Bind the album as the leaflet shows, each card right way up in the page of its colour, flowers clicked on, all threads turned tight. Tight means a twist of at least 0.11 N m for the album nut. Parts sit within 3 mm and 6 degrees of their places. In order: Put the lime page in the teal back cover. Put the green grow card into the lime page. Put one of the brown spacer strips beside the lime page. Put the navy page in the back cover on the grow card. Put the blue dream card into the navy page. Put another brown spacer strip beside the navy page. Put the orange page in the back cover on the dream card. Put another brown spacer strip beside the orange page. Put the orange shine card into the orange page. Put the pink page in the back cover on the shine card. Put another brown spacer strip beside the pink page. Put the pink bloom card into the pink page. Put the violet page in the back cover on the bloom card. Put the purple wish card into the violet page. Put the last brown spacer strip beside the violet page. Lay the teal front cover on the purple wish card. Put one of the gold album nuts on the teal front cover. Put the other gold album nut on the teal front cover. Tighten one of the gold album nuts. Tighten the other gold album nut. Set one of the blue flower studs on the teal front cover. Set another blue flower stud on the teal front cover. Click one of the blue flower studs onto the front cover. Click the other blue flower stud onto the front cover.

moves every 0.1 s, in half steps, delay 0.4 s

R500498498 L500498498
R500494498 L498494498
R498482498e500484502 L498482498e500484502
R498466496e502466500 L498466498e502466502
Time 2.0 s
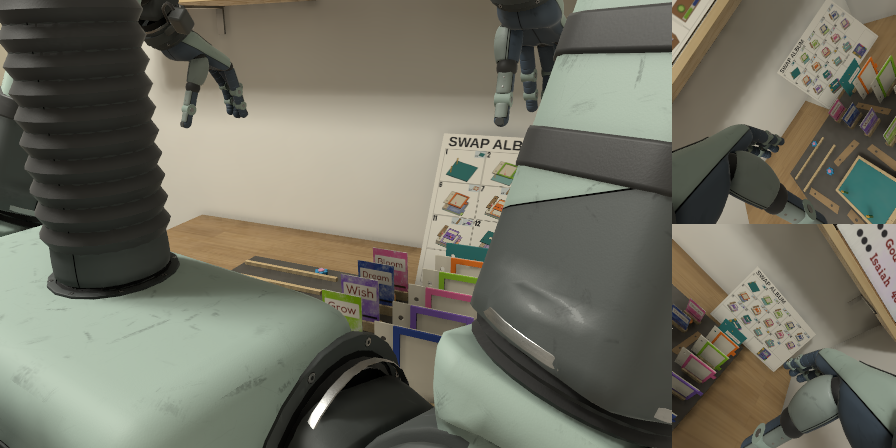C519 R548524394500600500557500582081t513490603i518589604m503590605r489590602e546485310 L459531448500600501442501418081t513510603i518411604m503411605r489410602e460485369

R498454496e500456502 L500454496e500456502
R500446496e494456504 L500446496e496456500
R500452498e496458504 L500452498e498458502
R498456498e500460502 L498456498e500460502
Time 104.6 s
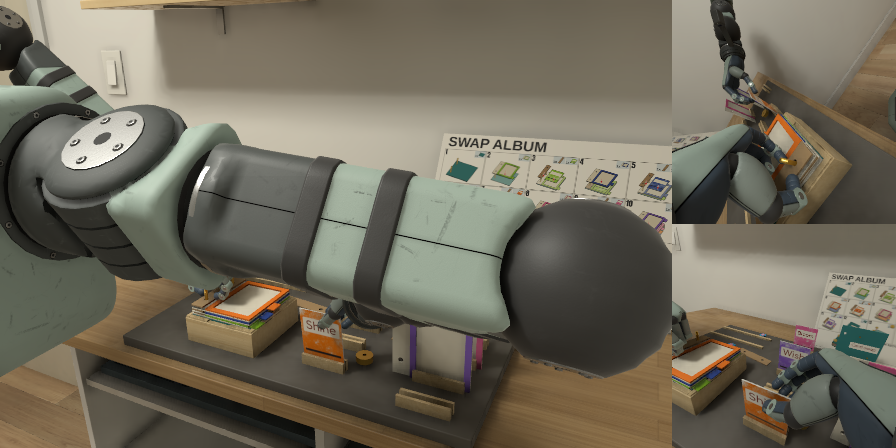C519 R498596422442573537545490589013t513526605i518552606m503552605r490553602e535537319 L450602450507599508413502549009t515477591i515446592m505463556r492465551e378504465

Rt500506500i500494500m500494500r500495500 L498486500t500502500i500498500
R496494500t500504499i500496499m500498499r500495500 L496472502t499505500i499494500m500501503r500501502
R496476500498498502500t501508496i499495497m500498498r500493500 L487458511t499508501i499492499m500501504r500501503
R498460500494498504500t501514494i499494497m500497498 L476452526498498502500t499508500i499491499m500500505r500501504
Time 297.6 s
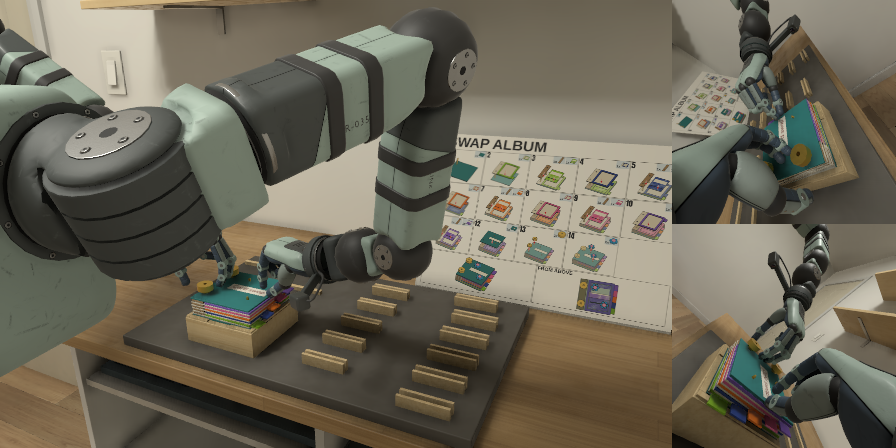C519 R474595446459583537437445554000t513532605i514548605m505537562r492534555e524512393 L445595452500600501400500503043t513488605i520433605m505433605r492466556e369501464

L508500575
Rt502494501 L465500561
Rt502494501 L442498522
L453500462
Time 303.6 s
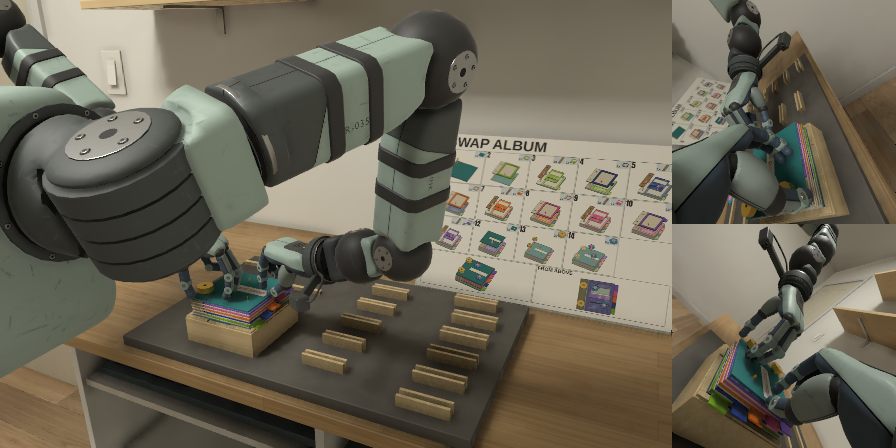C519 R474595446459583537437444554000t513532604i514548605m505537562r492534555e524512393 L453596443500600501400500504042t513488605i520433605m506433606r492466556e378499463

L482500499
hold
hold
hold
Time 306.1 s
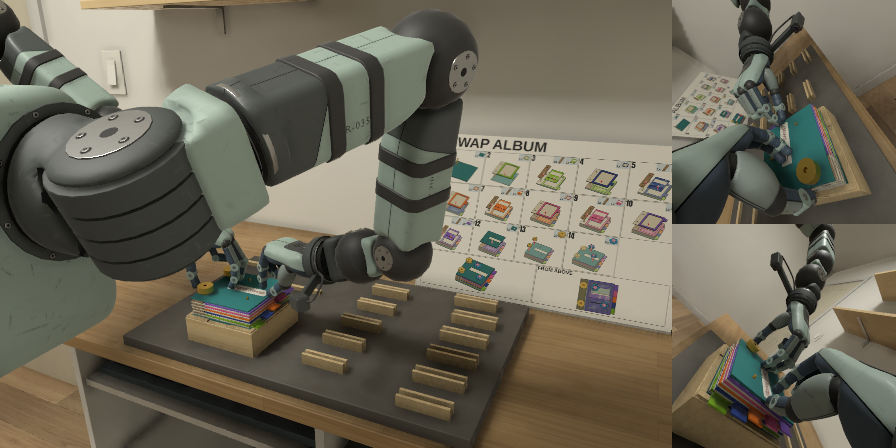C519 R474595446459583537437445554000t513532605i514548605m505537562r492534555e524512393 L450596453500600501400500503043t514489605i520433605m506434605r492466556e375500464

L551500512
L527500564
L486500571
L448498546t495496500
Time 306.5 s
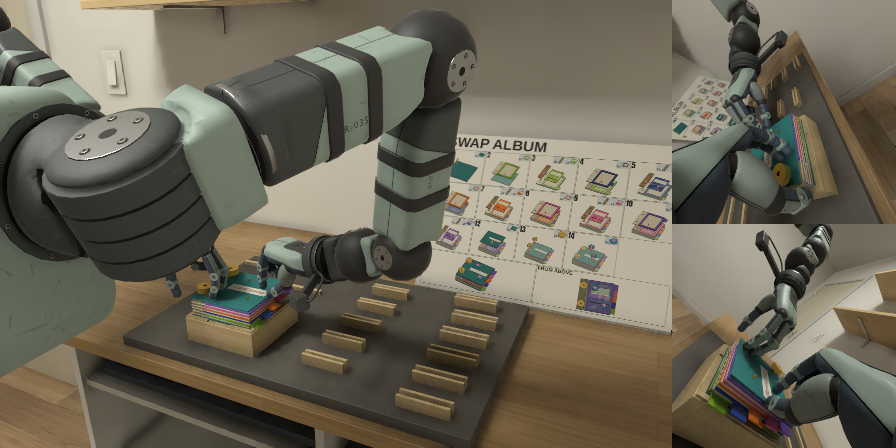C519 R474595446459583537437445554000t513531604i514548605m505537562r492534555e524512393 L447596443500600501400500504042t512488605i520433605m506433606r492466556e372500463

L443502490t497497500
L469500437t499499500
L507498430e532496500
Rt503495502 L543502459
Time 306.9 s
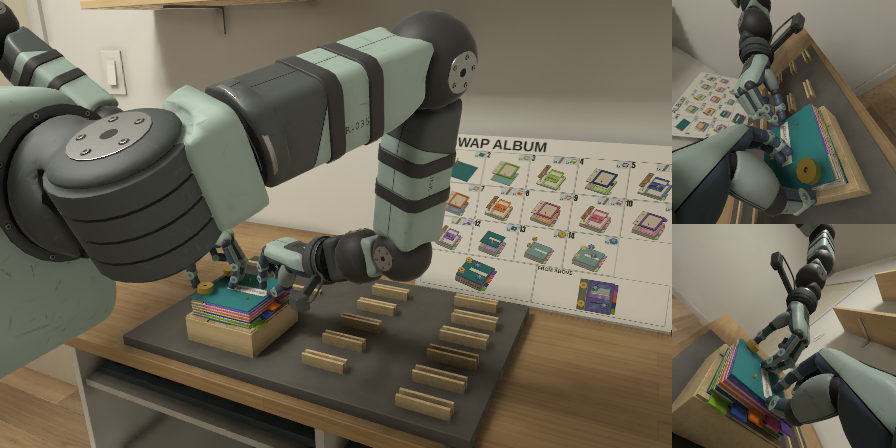C519 R474595446459583537437445554000t513531604i514548605m505537562r492534555e524512393 L450596453500600501400500503043t514489605i520433605m506434606r492466556e375501464

L549500512
Rt503495502 L527500562
L495500564500494498500
L472498528502482496500t495496499
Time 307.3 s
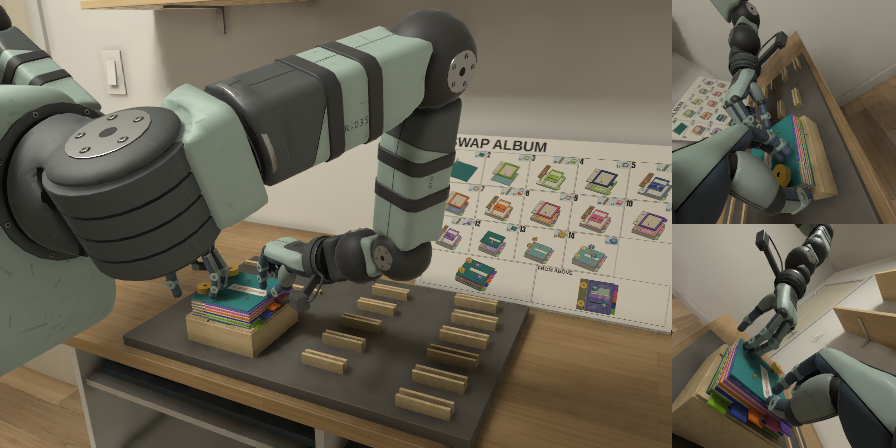C519 R474595446459583537437445554000t513531604i514548605m505537562r492534555e524512393 L447596442500600501400500504042t512488605i520433605m506433606r492466556e372500463

L469500488500474500500t498496499
L484500477500470500500t499499500
L495500484500460500500e529492494
L496500494498446500500e549490490
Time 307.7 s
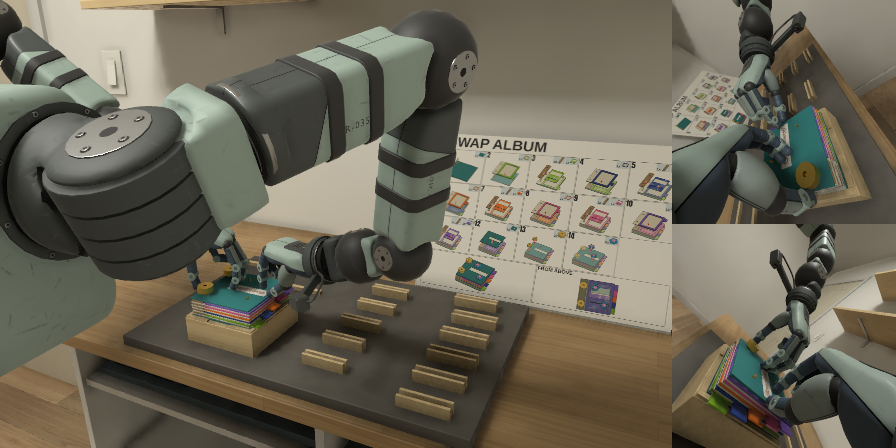C519 R474595446459583537437445554000t513531604i514548605m505537562r492534555e524512393 L452596452500600501400500500044t513490605i520433605m506434605r492466556e376501464

L496500498498436500500
L498500500500450498500
L500500500500476498500
hold
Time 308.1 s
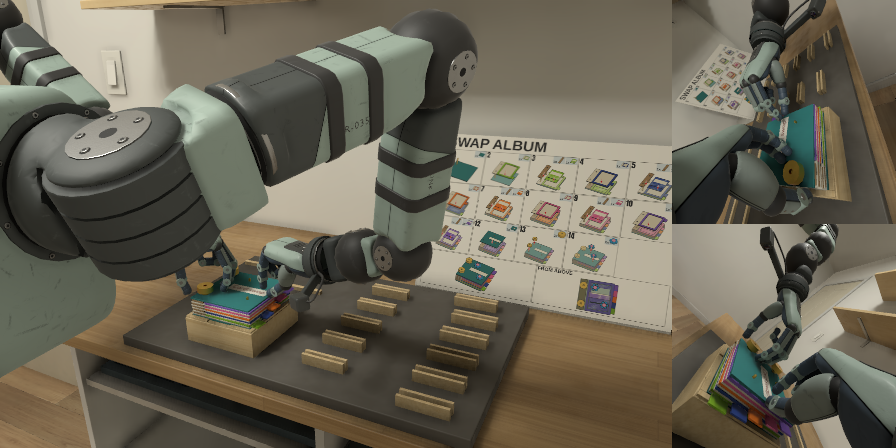C519 R474595446459583537437445554000t513532604i514548605m505537562r492534555e524512393 L449596448500600501404500472042t512488605i520434605m506434605r492466556e377499463

hold
hold
Rt503494502
hold
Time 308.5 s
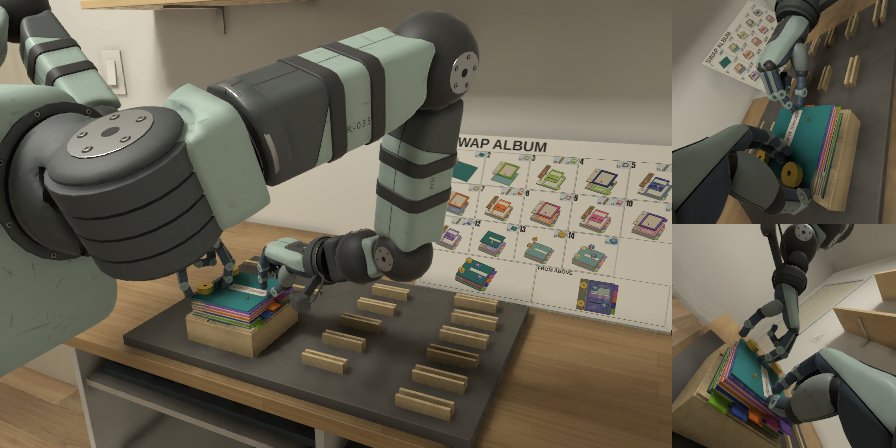C519 R474595446459583537437444554000t513532604i514548605m505537562r492534555e524512393 L449596447500600501416501446042t512488605i520434605m506434605r492466556e390495458

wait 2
L496500502
hold
Lt500499500i500501500m500501500
L496498502t500495500i500504500m500505500
Li500505500m500505500
Rt502493501 L496500502t500495500i500505500m500505500
L496500502t500495500i500505500m500506500
Lt500495500i500505500m500506500
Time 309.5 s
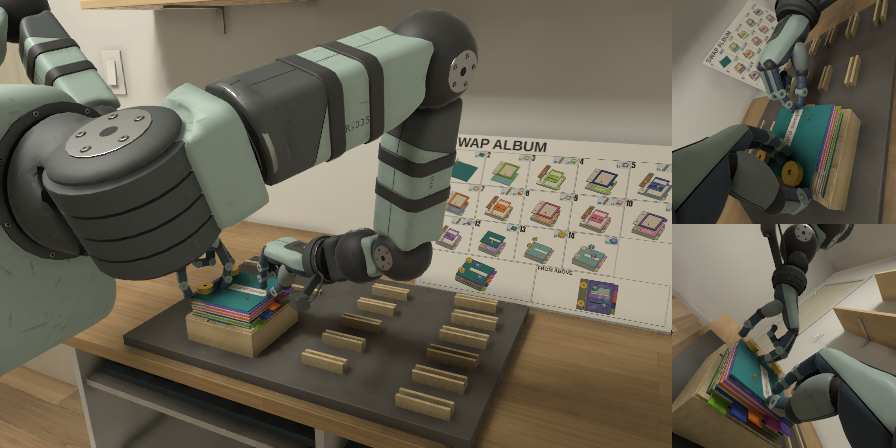C519 R474595446459583537437445554000t513532605i514548605m505537562r492534555e524512393 L449596448500600501416501446042t512488605i520434605m506434605r492466556e390494458

Lt500495500i500505500m500506500
Lt500495500i500505500m500506500
Lt500495500i500505500m500506500
Rt503494502 Lt500500499i500505500m500500499
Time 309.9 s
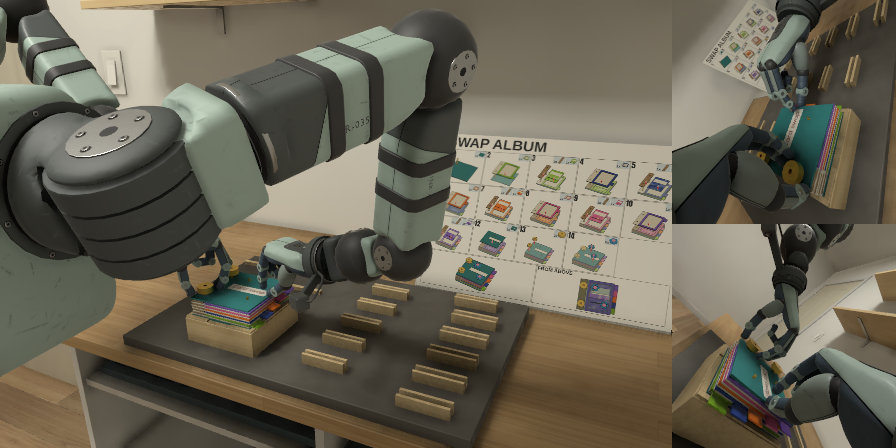C519 R474595446459583537437445554000t513531604i514548605m505537562r492534555e524512393 L448596448500600501416501446030t512482605i520440605m506440606r492466556e389494458

Lt500496499i500501500m499503499
Lt501487496i499504498m499507497r500500498
Rt503494502 Lt502482495i499506498m499510497
L496500502i499507498r500500497
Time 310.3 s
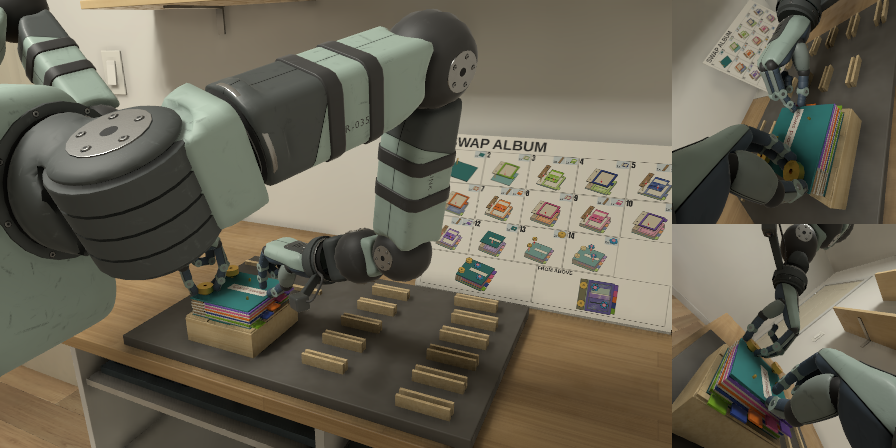C519 R474595446459583537437445554000t513531604i514548605m505537562r492534555e524512393 L448596448500600501416501446020t512478605i520446606m506446606r492466556e389494458

Rt503495502
Lm500509496r500500498
Lr500500498
L498500500500500500500
L496500500500516502500t502483495i499508497r500500498
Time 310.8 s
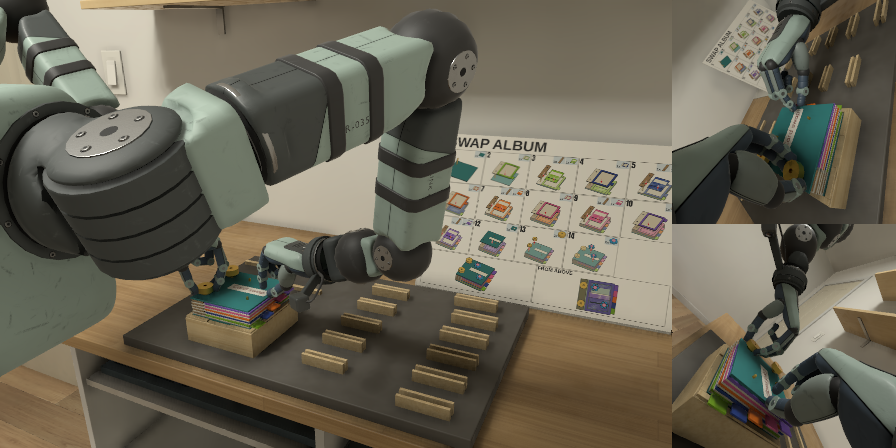C519 R474595446459583537437445554000t513531604i514548605m505537562r492534555e524512393 L448596448500600501416501446017t512476604i520446605m505447606r492466553e389494458

L496500502500538502500r500500498e442524524
L496500502500548500500t502482494m500509496r500499498
L496498502500550498500t501481494i499509497r500499498
L496500500500552498500
L498500500500552500500t500482494i498510497r500499498
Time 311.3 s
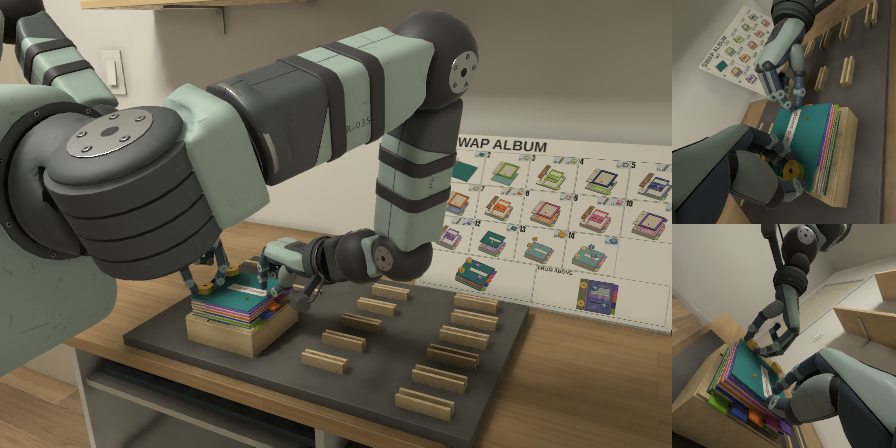C519 R474595446459583537437445554000t513532604i514548605m505537562r492534555e524512393 L448596448499600501411500453017t513476604i520446605m505447606r492466550e387495459

L496500500500552500500
L496500500502552500500
Rt502495502 L496500500500550500500
L496500500500550500500t500480493i499511496m500509496r500499500e504508504
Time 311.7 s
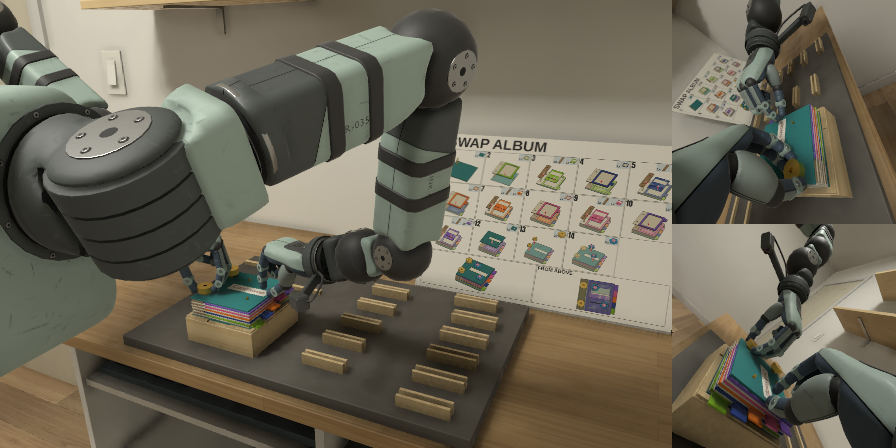C519 R474595446459583537437445554000t513531604i514548605m505537562r492534555e524512393 L448596448500600501401500490016t514475604i520446605m505448605r492465548e374500464

L496500500500552500500m500510496
Rt502494502 L496500500500552500500
L494500498500550500500
L494500498500550500500
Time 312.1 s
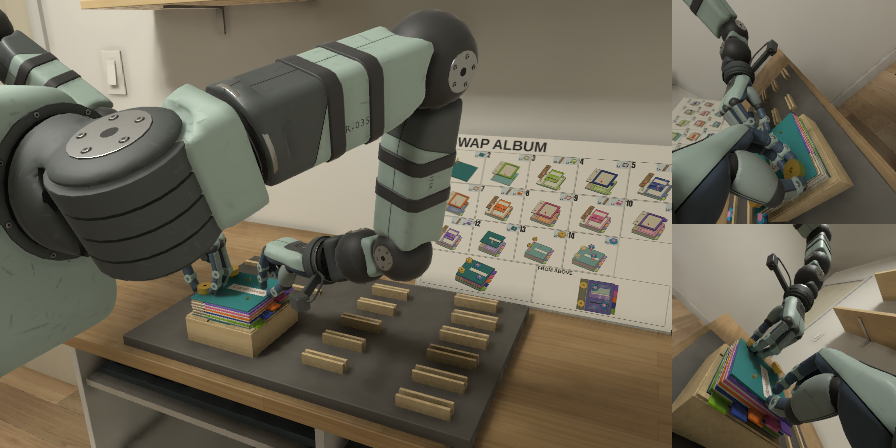C519 R474595446459583537437445554000t513532604i514548605m505537562r492534555e524512393 L449596448500600501404500528016t514475604i519445605m505448605r492464547e372502464

L494500500500540502500
L494500500500526502500
Rt501493501 L494500500500518500500
L492500499500516500500t499479493m499509496
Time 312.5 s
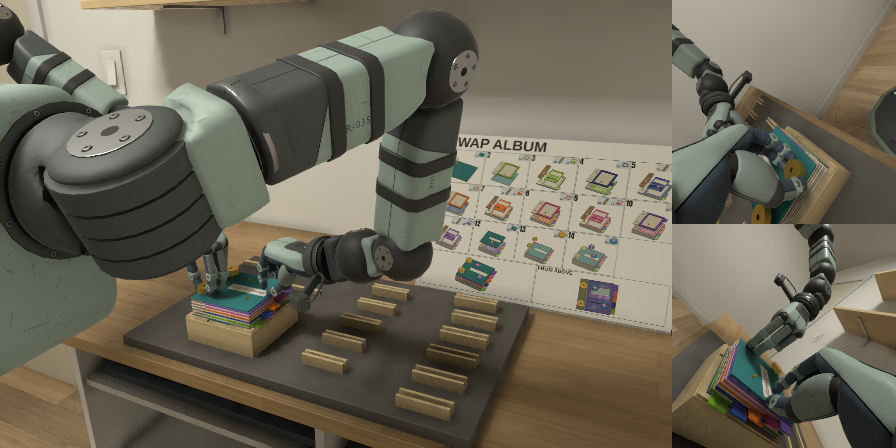C519 R474595446459583537437445554000t513532605i514548605m505537562r492534555e524512393 L449596448501600502422500562016t514475604i520446605m506448605r492463547e375502464

L492500499500516502500
L494500500500518502500
L494500500500528500500
L494500500500542500500
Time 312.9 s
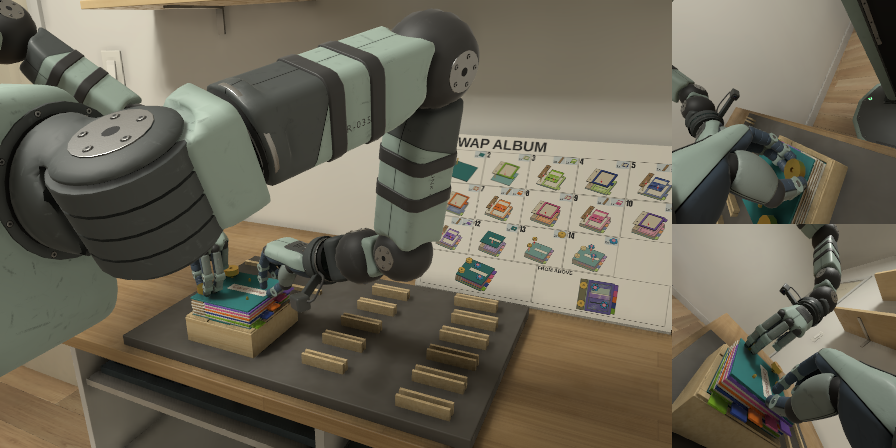C519 R474595446459583537437445554000t513532604i514548605m505537562r492534555e524512393 L449596448501600501436499577016t514476604i520446605m506448605r492463547e380502464

L494500500500550502500
L494500500500550502500t498480493i498512497
L494500500500550502500
Rt501494502 L494502500500550500500
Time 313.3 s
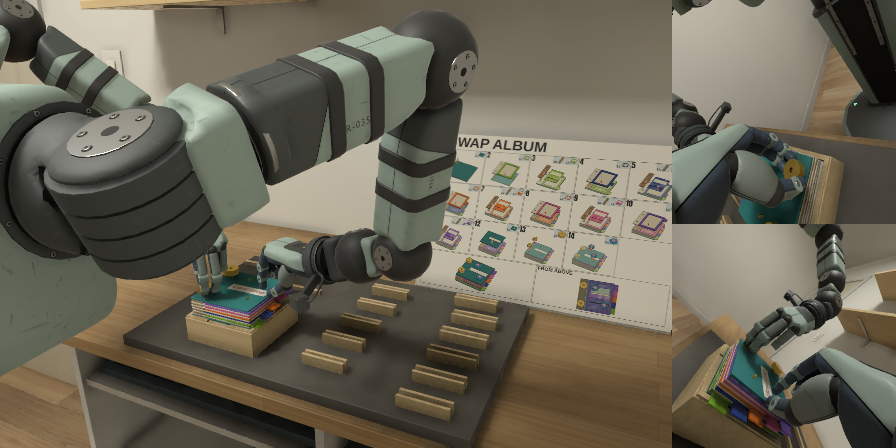C519 R474595446459583537437445554000t512531604i514548605m505537562r492534555e524512393 L449596448501600501452499587016t513475604i520445605m505448605r492463547e384501463

L494502500500534500500
hold
hold
hold
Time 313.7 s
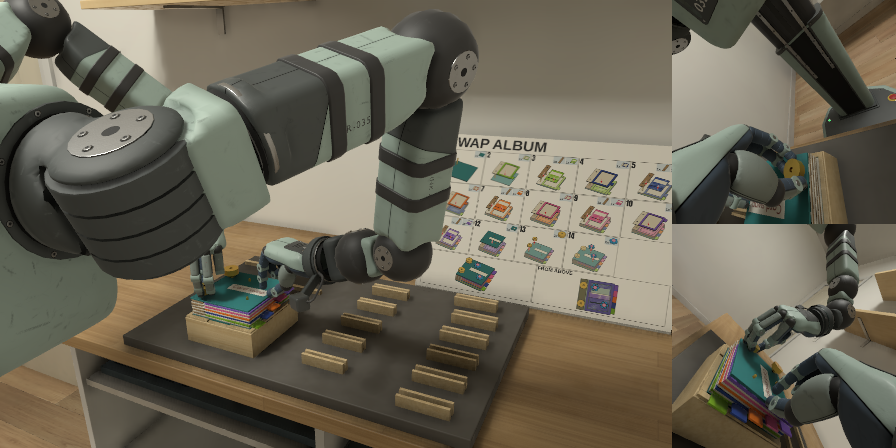C519 R474595446459583537437445554000t513531604i514548605m505537562r492534555e524512393 L449596448500600501488499599016t514475605i520445605m504448605r492463547e395500459

L496500502500500500500t496480492i498512496
hold
hold
hold
hold
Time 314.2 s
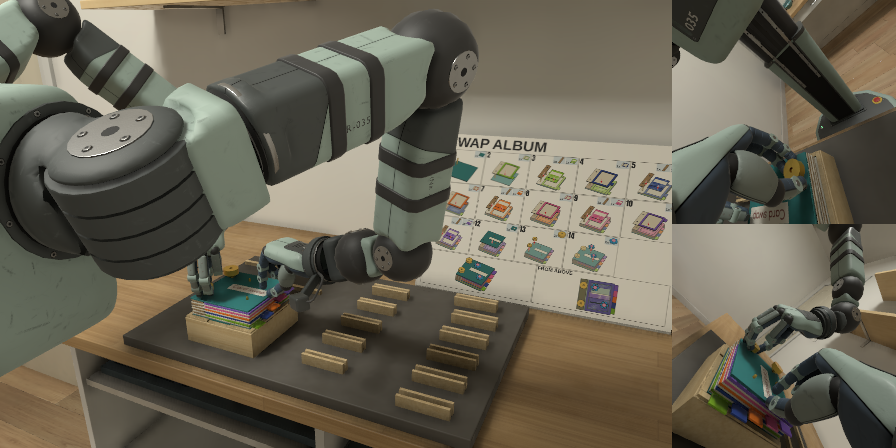C519 R474595446459583537437445554000t512531604i514548605m505537562r492534555e524512393 L449596448501600500498500600015t514475605i520445605m504448605r492463547e400499457

Rt502494502
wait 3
Lt497489497i499507498m501505498
Lt500499500i500501500m500501500
Lt500501500i500499500m500499500
hold
Lt499500500i500499500m500499500
Lt500501500m500499500
Lt500504500i500496500m500496500
Lt499507499i499493499m501490499r500501504
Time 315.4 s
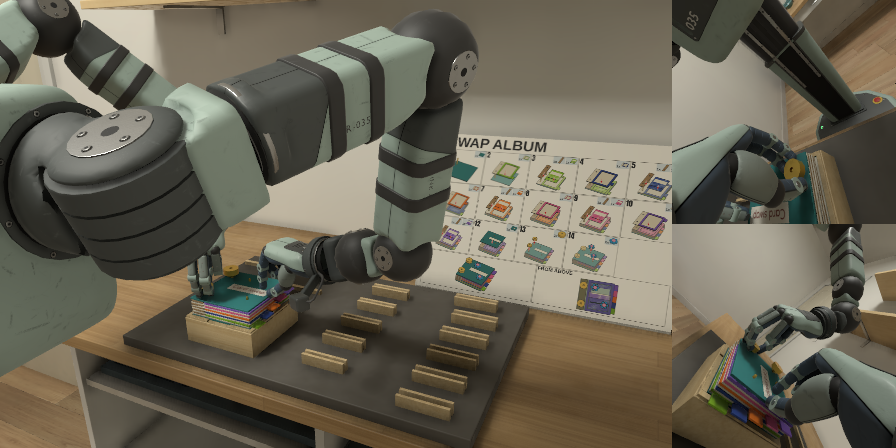C519 R474595446459583537437445554000t512532604i514548605m505537562r492534555e524512393 L449595448501600500498500600018t514477605i520444606m504447606r492463547e400500457

Lt499505500i500495500m501490499r500503505
Rt502494502 Li500498500m501495500r500502505
Lm501500500r500501504
Lr500500504
hold
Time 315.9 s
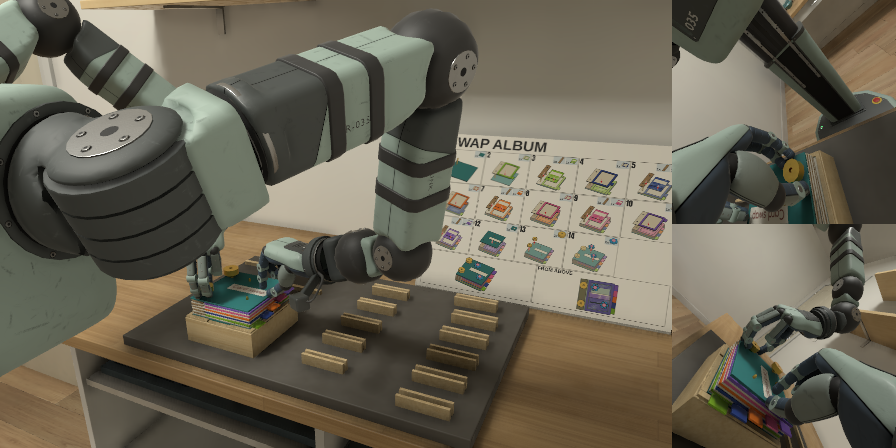C519 R474595446459583537437445554000t512532604i514548605m505537562r492534555e524512393 L449596448501600501498499600030t513482604i520439605m504440605r492464549e400500457

hold
hold
hold
hold
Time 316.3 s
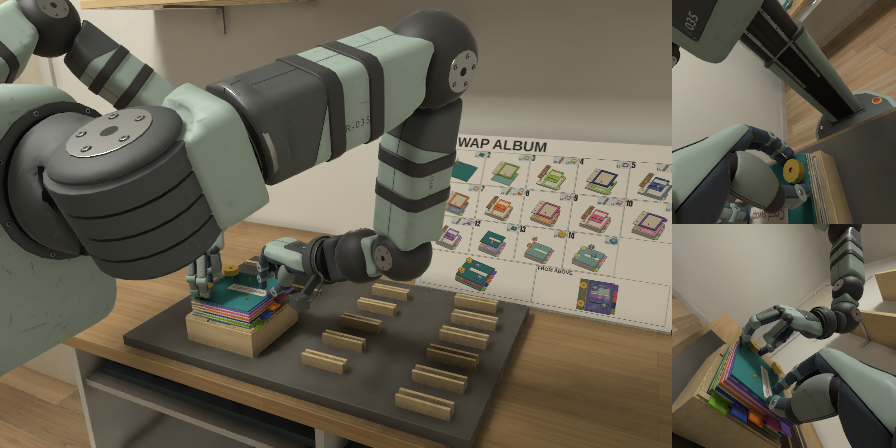C519 R474595446459583537437445554000t512532604i514548605m505537562r492534555e524512393 L449596448501600501498499600033t513484605i520438605m505438605r492466554e400500457

L496500500500460500500
L494500500500420500500
Rt502493502 L492500501500408500500
L496500502500408500500
L498500502500406498500
Rt502494502 L498500502500406498500e435508509
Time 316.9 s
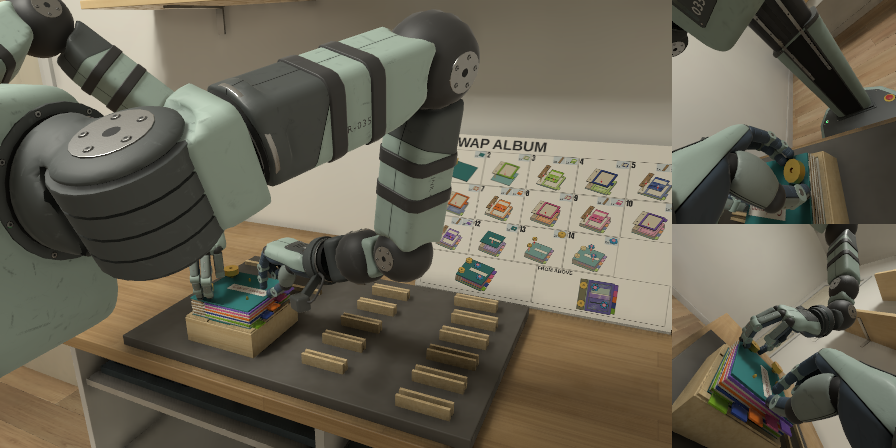C519 R474595446459583537437444554000t513532604i514548605m505537562r492534555e524512393 L449596448500600501477499597033t513484605i520438605m505438605r492466555e397500459

L498498502498406498500
L498498502498414498500
L500498502500446498500
hold
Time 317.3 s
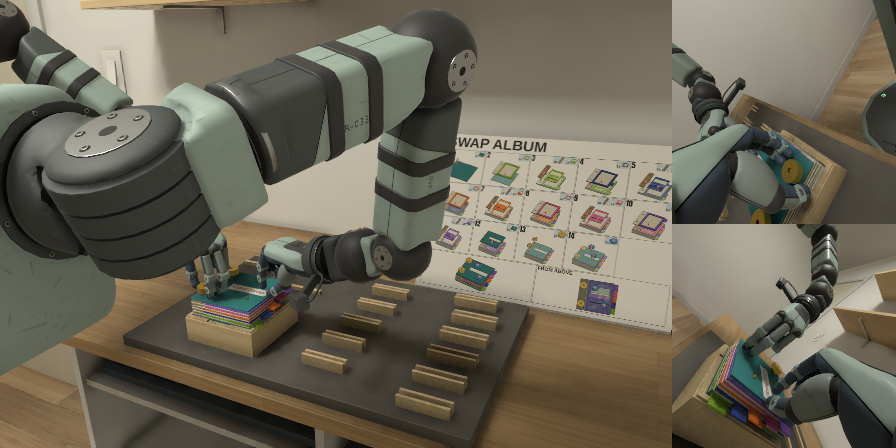C519 R474595446459583537437445554000t512531605i514548605m505537562r492534555e524512393 L448596448500600502419499559033t513484605i520438605m505438605r492466555e378501464

L498500502500498500500
hold
Rt502493501
hold
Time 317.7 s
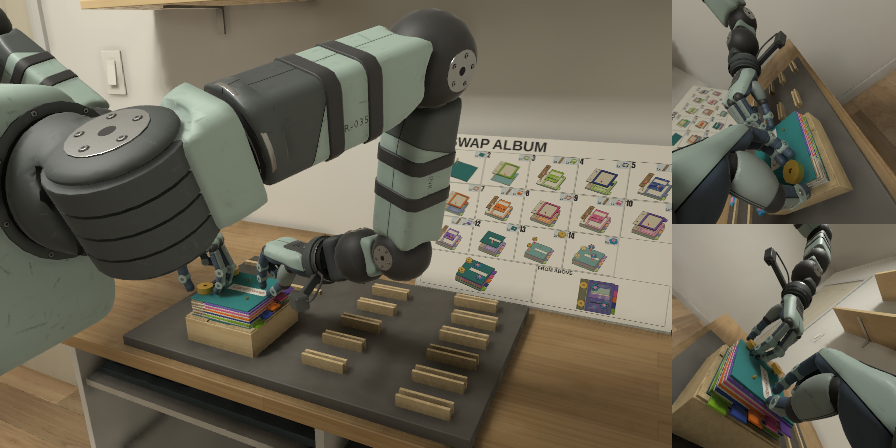C519 R474595445459583537437445554000t512532605i514548605m505537562r492534555e524512393 L448596448500600501401500512033t513484605i520438605m505438605r492466555e372501464

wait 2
Lt500497500i500503500m500503500
Lt500494500i500505500m500505500
Li500506500
Lt500495500i500506500m500505500
Lt500495500i500506500m500505500
Lt500498500i500506500m500505500
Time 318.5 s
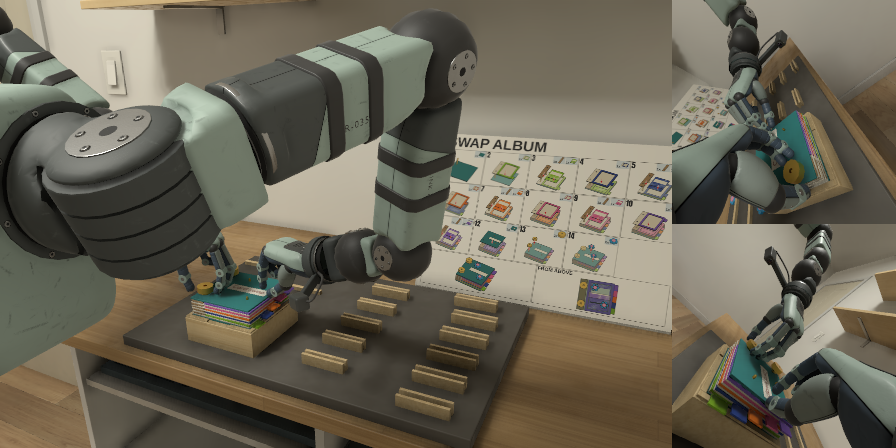C519 R474595446459583537437445554000t512531604i514548605m505537562r492534555e524512393 L448596448500600501401500512032t513483605i520439605m505438605r492466555e372501464

Lt500498499i500502499m500501499
Lt501490497i499505498m500504498r500500499
Lt502481494i498508497m499507497r500500497
Lt502478492i498511496m499509496
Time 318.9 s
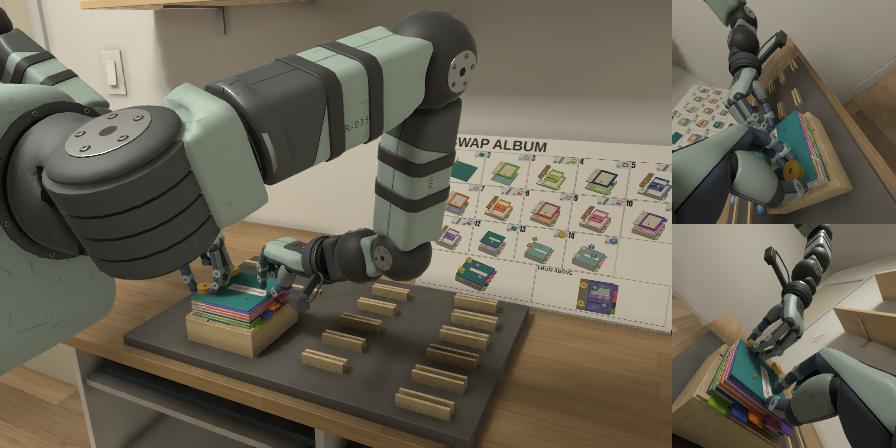C519 R474595446459583537437445554000t512531604i514548605m505537562r492534555e524512393 L448596448500600501401500512020t513477605i520445606m505444605r492466555e372501464

hold
Rt502494502 Lt501480493m500510496r500500498
Lr500500498
Lr500500498
hold
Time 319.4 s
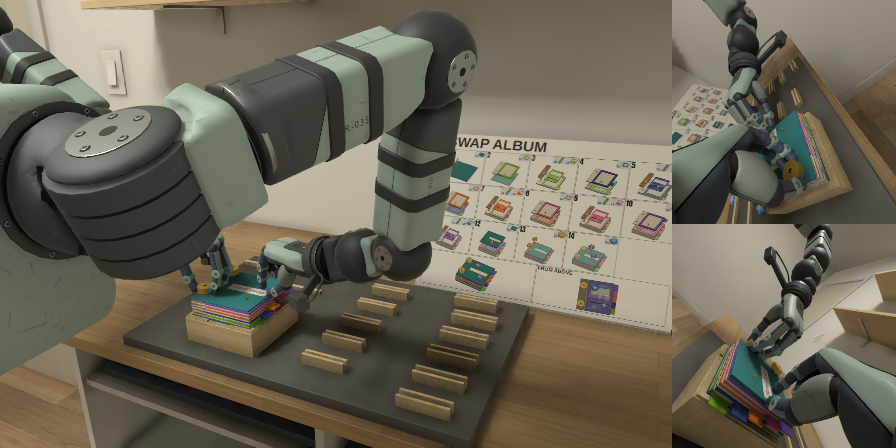C519 R474595446459583537437445554000t512531604i514548605m505537562r492534555e524512393 L448596448500600501401500512016t513475604i520447605m505446605r492466553e372501464

Rt502494502 Lm500509497r500500498
hold
hold
Lr500499498
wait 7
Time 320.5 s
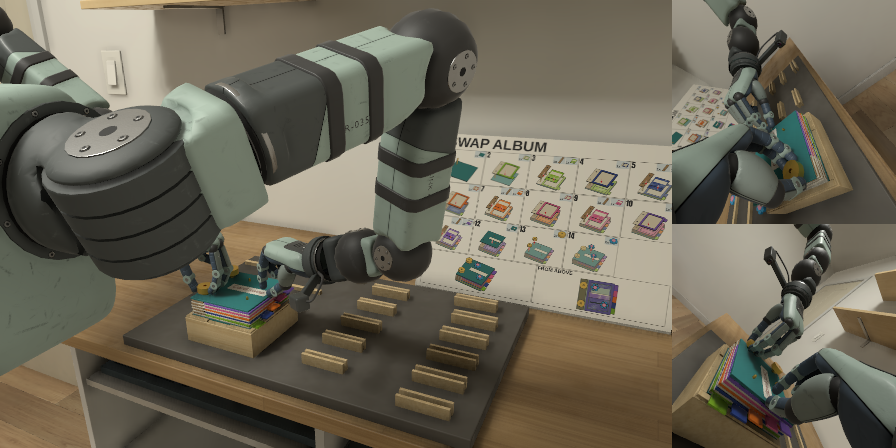C519 R474595446459583537437445554000t512532604i514548605m505537562r492534555e524512393 L448596448500600501401500512016t513475604i520447605m506446605r492465547e372501464

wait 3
L498500502500520500500
L498500502500542500500
L498500500500550500500
L498500500500550500500
L496500500500550500500t496479493r500499499
L496500500500546500500e520506502
L496500500500534500500t494479493m500507497r500499500
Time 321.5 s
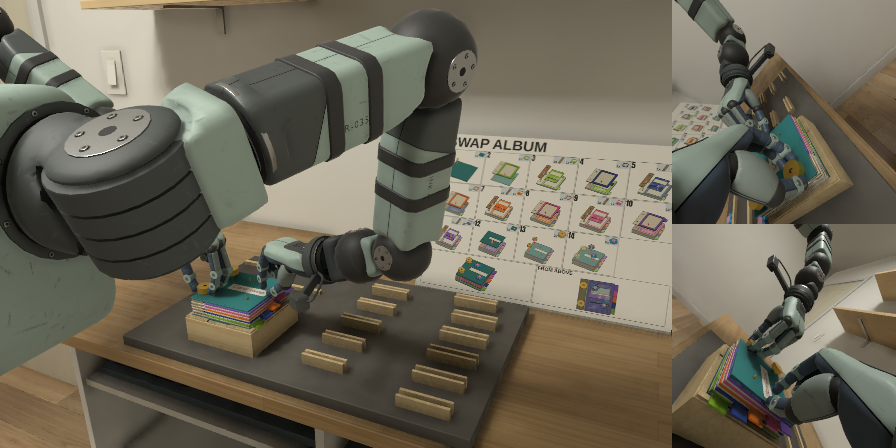C519 R474595446459583537437445554000t512531604i514548605m505537562r492534555e524512393 L448596448500600501405500532016t516476604i520447605m506447605r492465547e372501464

L496500498500524500500
L494500498500518500500
Rt501493501 L494500498498516500500t500480492i498512496m500505497
L494500498498516502500
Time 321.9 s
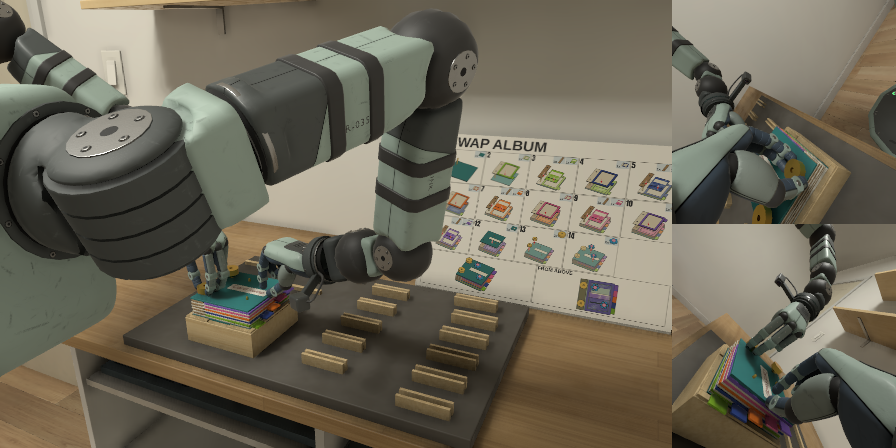C519 R474595446459583537437445554000t513532604i514548605m505537562r492534555e524512393 L449596448501600502422499562016t513475604i520446605m505448604r492464546e376501464

L494500498500520502500
Rt501494502 L494500496500532500500
L494500496500540500500
L494500498500534500500
